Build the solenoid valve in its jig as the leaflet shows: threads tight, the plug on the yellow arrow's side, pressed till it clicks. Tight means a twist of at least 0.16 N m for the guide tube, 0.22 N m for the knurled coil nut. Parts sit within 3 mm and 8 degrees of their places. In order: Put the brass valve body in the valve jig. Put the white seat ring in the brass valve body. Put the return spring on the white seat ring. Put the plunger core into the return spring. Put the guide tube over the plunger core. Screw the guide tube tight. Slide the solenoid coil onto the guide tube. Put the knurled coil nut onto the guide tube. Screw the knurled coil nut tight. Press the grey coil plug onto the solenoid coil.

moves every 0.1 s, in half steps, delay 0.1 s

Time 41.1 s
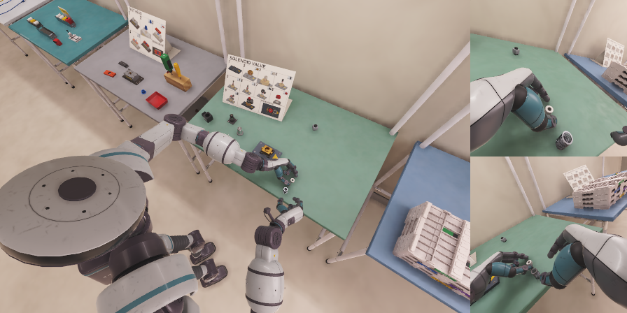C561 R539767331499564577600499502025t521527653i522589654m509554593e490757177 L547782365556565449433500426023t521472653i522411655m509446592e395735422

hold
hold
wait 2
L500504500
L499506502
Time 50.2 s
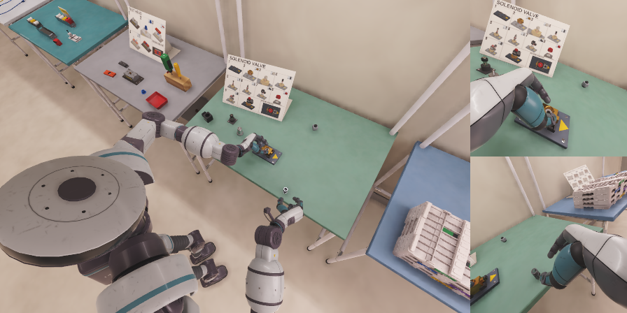C561 R539768332499564577600499502025t521527653i522589654m509554593e489758179 L514769408575566498497501400018t521469653i523416654m509445591e368730426

R502542547 L455454526
R500548553 L435450546500498503500e435428528
R499542547 L420456565499498504500e421408530
R499532537 L413468574499498504500t500503500i500498500e409396526
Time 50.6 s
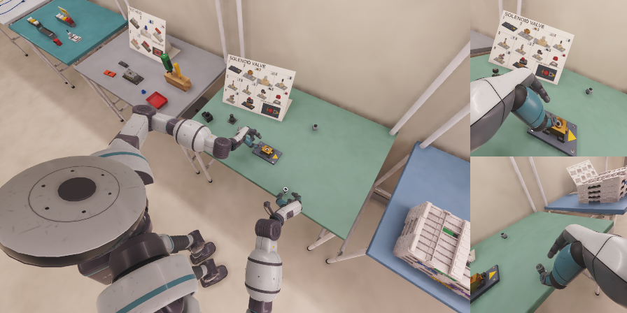C561 R539777342499564577600499502025t521527653i522589654m509554593e487764189 L502760417574567499498501400020t521470653i522414655m509446593e355716431

R498526529 L409478582499498504500i500497500e405388518
R499516522t500504500i500499500 L410482584499498504500e411382510
R500510510t500506500i500496500 L411488586499498504500e421378505
L411490586499498504500
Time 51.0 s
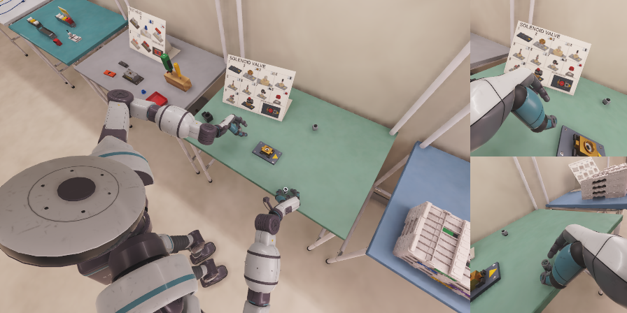C561 R539782347499564577600499502021t521529653i522588654m509554593e486767194 L482757434572569500500500400024t521473653i522411655m509446593e336692434

Rt500505500 L411488586499498504500
Rt500504500i500497500 L411490586501498506500
Rt500504500i500497500 L413494587501496506500
Rt500504500i501497500 L417498588499496504500
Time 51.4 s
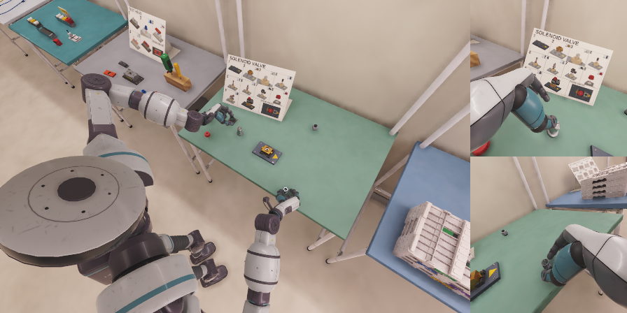C561 R539781346499564577600499502014t522535653i523584654m509554593e486767193 L463755453570572502502501400024t521473653i522411655m509446593e324667431

Rt500504500i501496500 L425504584499498504500
Rt500504500 L442510572501498506500
Rt500504500i500497500 L471518548499498504500
Rt500504500i500497500 L492520527
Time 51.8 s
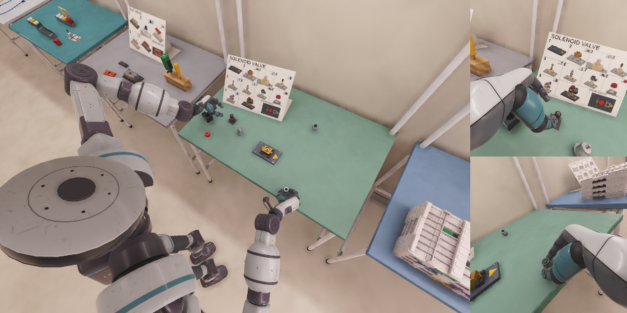C561 R539781346499564577600499502008t522539653i524580654m509554593e486767193 L452757468568573502503500400024t521473653i522411655m509446593e321656429

Rt500504500i500497500
Rt499500500i500501500 L500504503
R500500500t500503499i500497499m500500499
Rt500508497i501493498m500499496
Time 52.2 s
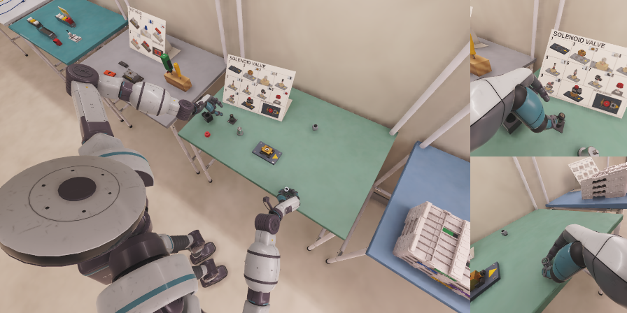C561 R539781347499564577600499502006t522541653i523580655m509554593e486767194 L451759469568574502504500400024t521473653i522411655m509446593e321658429

Rt501511496i501489497
Rt501510497m500500496
R500494500m500500496
R499482502m500500496
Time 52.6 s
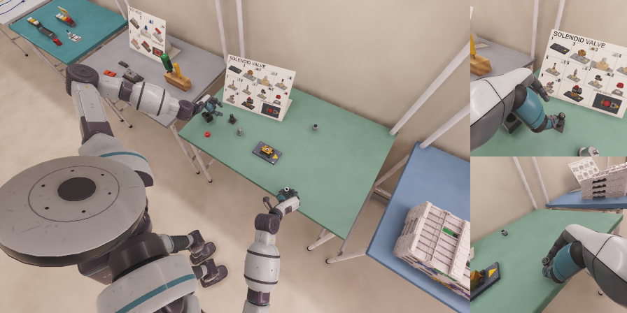C561 R539781347499564577600499502003t522543652i523578654m509554588e486767194 L451759469567574502504500400024t521473653i522411655m509446593e321658429

R497466510m500500496e519494512
R490452530498498499500m500500496
R483446555
R472450579500496500500m500500496e515518585
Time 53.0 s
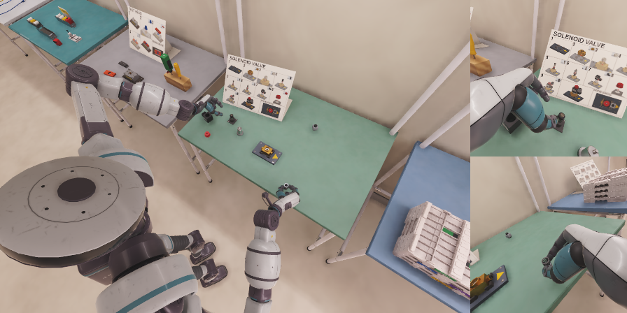C561 R537772353499564577600499502003t521543653i523578654m509554583e490767201 L452758469567574502504500400024t521473653i522411655m509446593e321658429

R466458597501496498500e511518600
R463466603e507518606
R463472603501498498500m500501498e501516610
R462476602501496498500e498512607 L500500500
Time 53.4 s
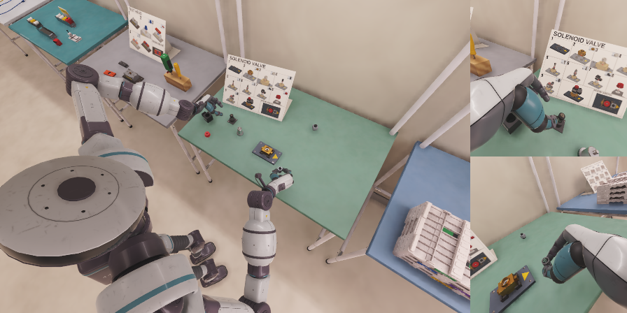C561 R529764374498564577600498504003t521543653i523578654m509554580e491771223 L451759469567574502504500400024t521473653i522411655m509446593e321658429

R463478603501496498500e494506606
R462482605501496498500e491502604
R463494600501496498500e487500596
R467510588e483500578
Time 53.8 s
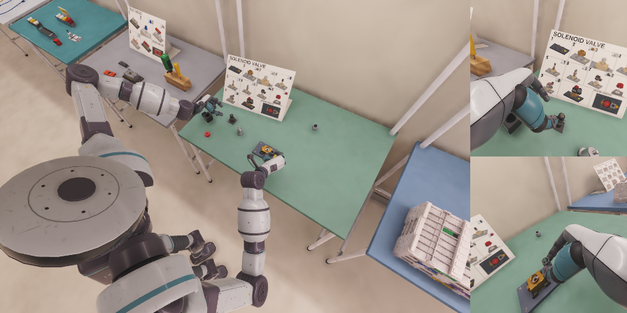C561 R521761396496564577600497508004t521543653i523578654m509555579e489772245 L452759469567574502504500400024t521473653i522411655m509446593e321658429

R476522567501498498500
R489530534
R497528510
R501516498
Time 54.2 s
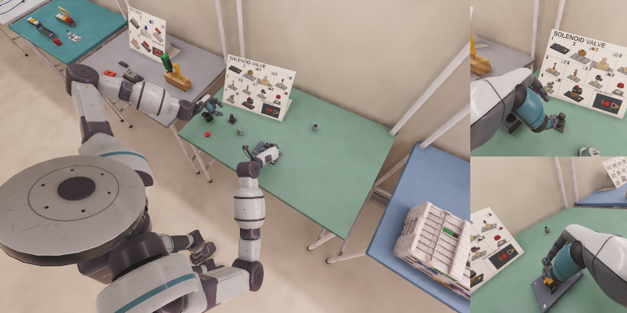C561 R518766406496563577600496509004t521543653i523578654m509555579e486772253 L452759469567574502504500400024t521473653i522411655m509446593e321658429

hold
hold
hold
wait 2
R500502500
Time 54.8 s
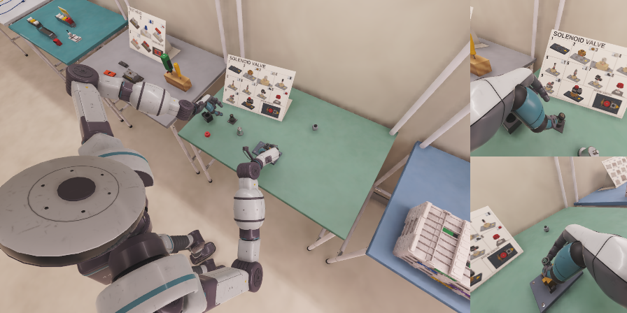C561 R518767405496563577600496508004t521543653i523578654m509555579e486772252 L452758469567574502504500400024t521473653i522411655m509446593e321658429

R497506500502500501500
R497508500
R498508499
R500506500
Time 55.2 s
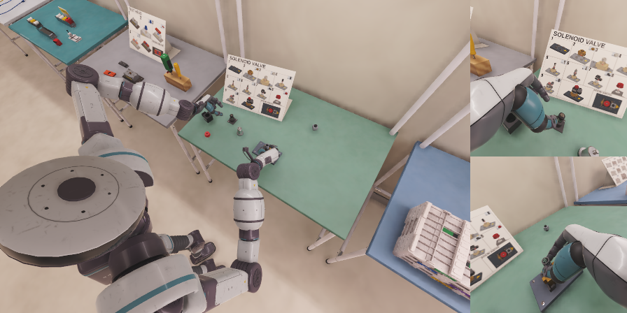C561 R518769405495563578600497509004t521543653i523578654m509555579e485773252 L452758469567574502504500400024t521473653i522411655m509446593e321658429

R500506500
R500506500
R500508500
R500508500
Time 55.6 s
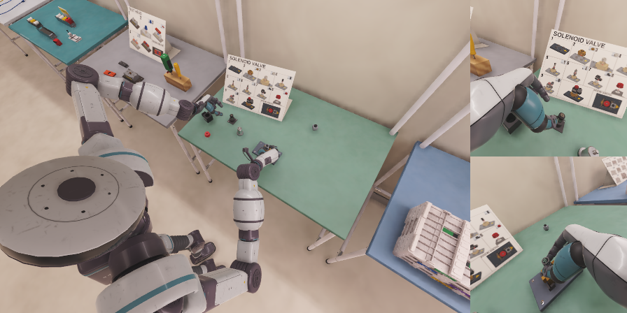C561 R518770405495563578600497509004t521543653i523578654m509555579e484773251 L452758469567574502504500400024t521473653i522411655m509446593e321658429

R500506500
R500504500
R500504500
R500504500e507498498
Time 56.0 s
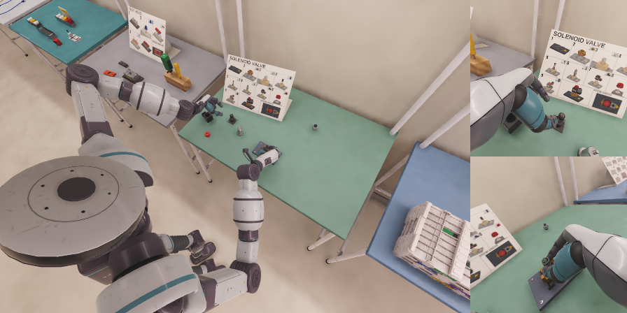C561 R518771405496563578600497508004t521543653i523578654m509555579e484774251 L452758469567574502504500400024t521473653i522411655m509446593e321658429

hold
hold
hold
Rt501506499i501494499
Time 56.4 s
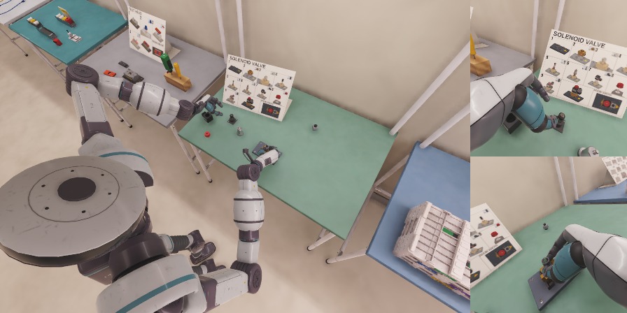C561 R518771405496563578600497508004t522543653i523578654m509555579e485773251 L452758469567574502504500400024t521473653i522411655m509446593e321658429

Rt500501500i500499500
Rt500499500i500501500
hold
Rt500499500i500501500
Rt500499500
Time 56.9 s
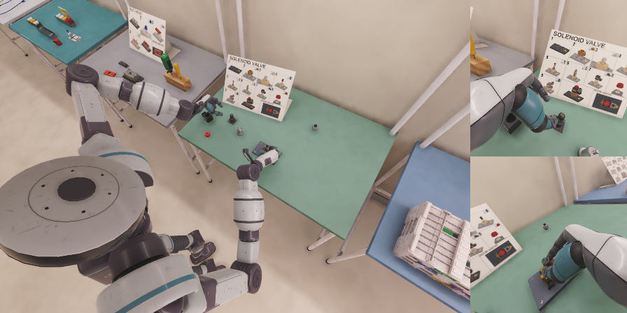C561 R518771405496563578600497508006t522541653i523580654m509555579e485773251 L452758469567574502504500400024t521473653i522411655m509446593e321658429

Rt500497500i500502500
hold
Rm500500501
Rt500496500m500499506
Rm500498509
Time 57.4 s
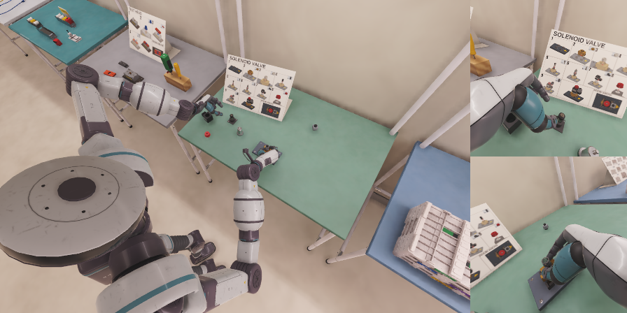C561 R518771405496563578600497508010t521538653i523582654m509555580e485773251 L452758469567574502504500400024t521473653i522411655m509446593e321658429

Rt500497500m500499509
Rt500498500m500500503
Rm500500503
Rm500500503
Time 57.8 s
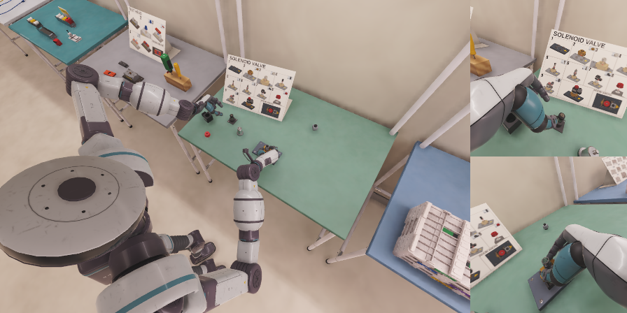C561 R518771405496563578600497508013t521534653i523582655m509554588e485773251 L452758469567574502504500400024t521473653i522411655m509446593e321658429

R501496498t500496500i499503500 L503504500
R500484493m500501503 L513514500
R510470487i499503500 L524528501
R533458487 L538544504
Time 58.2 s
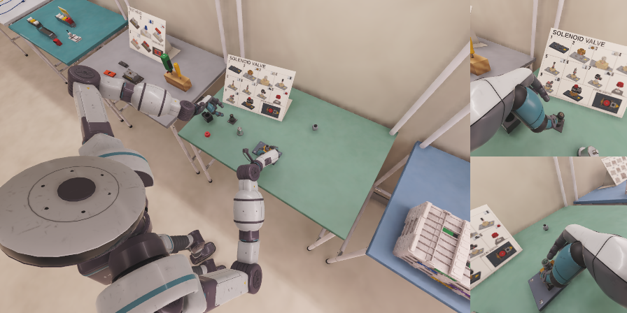C561 R518768404496563578600496508018t521531653i523585655m509554592e486773250 L454761469567574502504500400024t521473653i522411655m509446593e322662430

R562456495502502501500e543478500 L545550504
R591470507e550470508 L542546502
R606486516502502501500t500497500i499503500e549468515 L532536502
R611494523503504502500t500494500i499505500e545466520 L524526501
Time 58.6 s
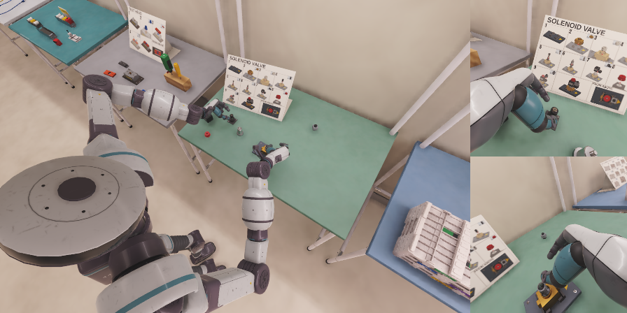C561 R536761405496562579600497507020t521530653i522586655m509554593e495767252 L463771470567574502503500400024t521473653i522411655m509446593e327677432

R609502526e542466525 L517520501t500497500i500504500
R609502529503502500500e540466531 Lt500495500i500506500
R608508530503504500500i500501500e537464534 L501504498t500495500
R610510531504504501500e535462537 L500500500t500496500i501506500
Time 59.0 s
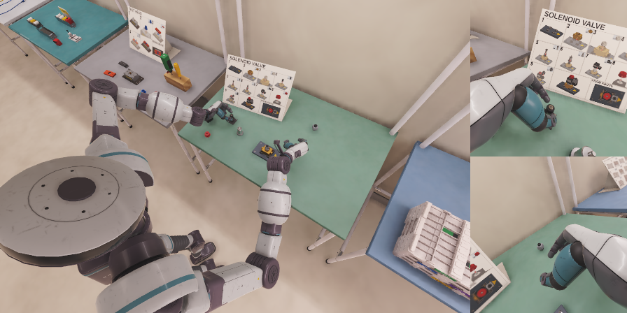C561 R559762411497560580600498505027t521525653i522591655m509554593e504759258 L465773470567574502504500400017t521469653i523416655m509446593e329681432

R608510533504504501500e533458543 Lt500496500i501506500
R607514535502504501500e529458550 Li501506500
R599516539502504501500e526456558 Lt500496500i501506500
R587518542e519454560 Lt500496500i501506500
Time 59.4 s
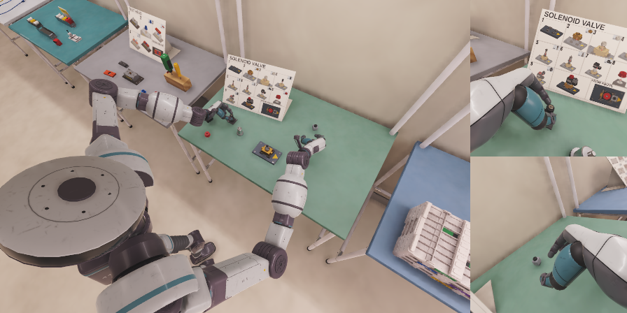C561 R582764419497559581600500503028t521525653i522591655m509554593e511750269 L465773470567574502504500400010t521465653i524422655m509446593e329681432

R567520541501504498500e510460559 Lt500496500i500506500
R540518533e501472548 Lt500499500i500502500
R517518523 Lt501493498i501508497m500500498
R504508511 Lt501486496i502514495m500501496
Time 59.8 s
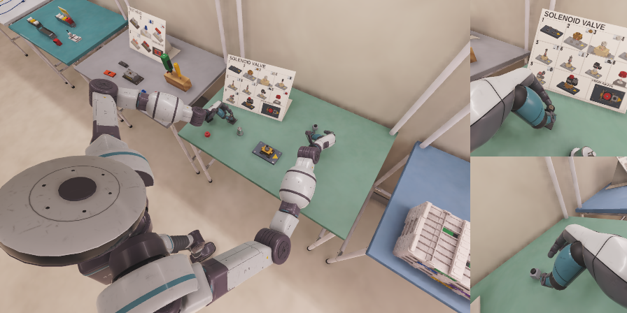C561 R592768426499558581600499502028t521525653i522591655m509554593e513743279 L465773470567574502504500400008t521464653i524425655m509446593e329681432

Lt502482495i503517494
Lm500500496
Lt502482495i503517494m500500496
Lm500500496
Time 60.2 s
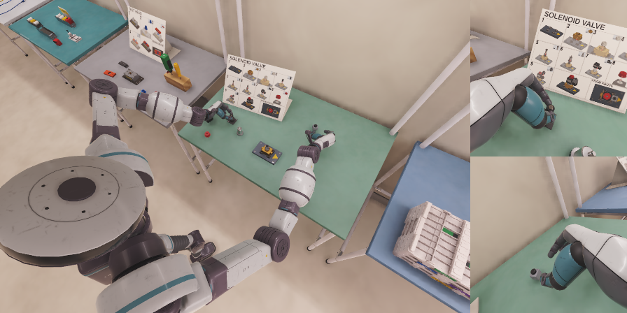C561 R592768426499558581600499502028t521525653i522591655m509554593e512743279 L465773470568574502504500400005t521462653i524426655m509446587e329681432

Lm500500496
L500494500
L500478500t502483495m500500496
L502458497
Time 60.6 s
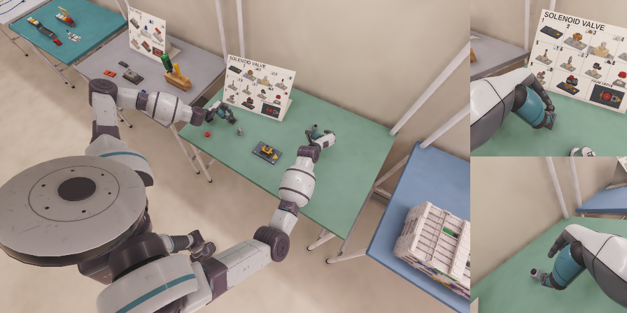C561 R592769426499558581600499502028t521525653i522591655m509554593e512743280 L465771470568574502504500400005t521462653i524426655m509446583e328679432

L509442489m500500497
L525436471m500499497
L547440445
L565452422500502500500
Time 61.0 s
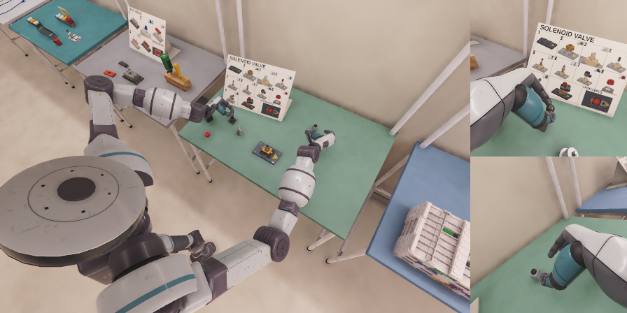C561 R592768426499558581600499502028t521525653i522591655m509554593e512743280 L470759464568574502504500400006t521462653i524426655m509445579e328677433

L577462410
R502500501 L579470407500502500500e553574510
L580474405500504500500e564578509
L580476405e574584506
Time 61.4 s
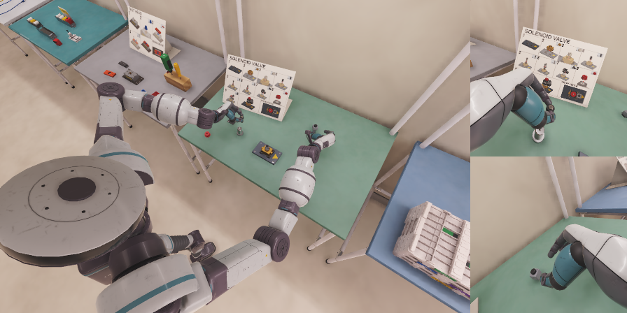C561 R592768426499558581600499502028t521525653i522591655m509554593e512743280 L486751444567574501502500400006t521462653i524426655m509445579e339692435

L580480405e583588503
L580482405498502499500
R501498498502500501500 L582484404500504500500
L578492406e604582487
